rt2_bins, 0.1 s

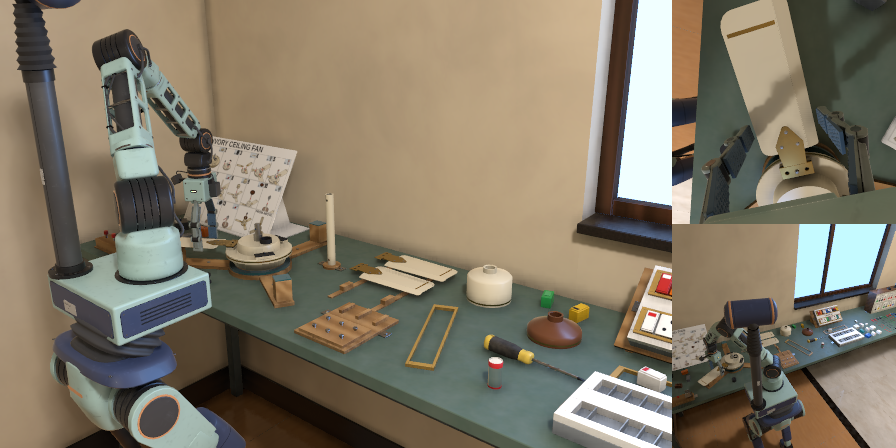R 378 290 77, 0 0 -100, 86 51 0, 96. Base. Camera -651 -1167 689, 69 65 -31, 67 -74 -3

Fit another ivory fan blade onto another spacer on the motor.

0 128 126 138 128 128 123 77 128 128 128
